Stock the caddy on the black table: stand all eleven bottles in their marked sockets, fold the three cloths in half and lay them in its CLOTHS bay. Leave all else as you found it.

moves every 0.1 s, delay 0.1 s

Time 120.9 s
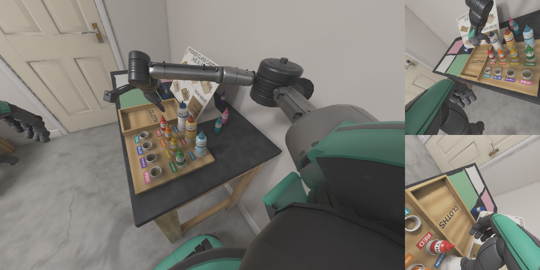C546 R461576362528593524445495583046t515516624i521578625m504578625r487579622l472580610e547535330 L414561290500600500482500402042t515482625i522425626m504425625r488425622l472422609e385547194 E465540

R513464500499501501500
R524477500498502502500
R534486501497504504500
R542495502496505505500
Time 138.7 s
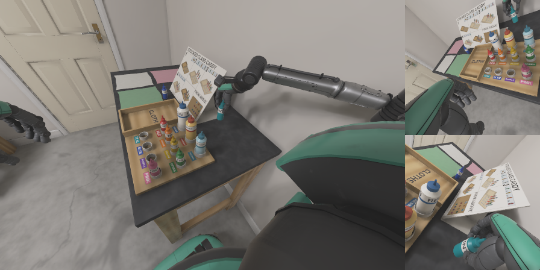C546 R524581370499600501461499592023t515529624i521567626m504567625r487562622l472563609e607532300 L414561291500600500482500402042t515482625i522425626m504425625r488425622l472422609e385548194 E465540

R471470486503499499500t501510498
R468472485503498499500
R466475486503498499500i500493498e481503522
R464479487503499500500t501509498m500497499e476501524
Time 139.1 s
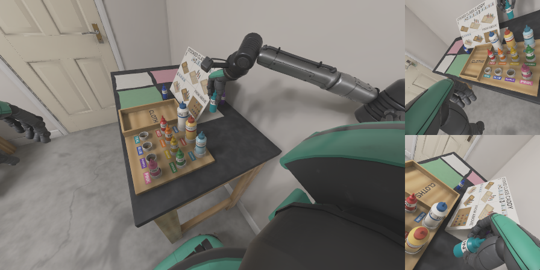C546 R513568364500600505459495591024t515528624i521567626m504567625r487562622l472563609e602534306 L414561291500600500482500402042t515482625i522425626m504425625r488425622l472422609e385548194 E465540

R461485489502499500500i500494499
R459492490t501508498
R457496492500499500500
R456500493t501507498m500498499
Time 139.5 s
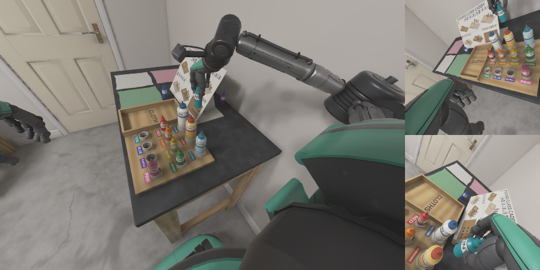C546 R497561359500600508457493590024t515528624i522567626m504567625r487562622l472563609e590535316 L414561291500600500482500402042t515482625i522425626m504425625r488425622l472422609e385548194 E465540

R455502494t501506499i499495499
R455502494500499500500
R455504494t501507498e461500514
R456506494
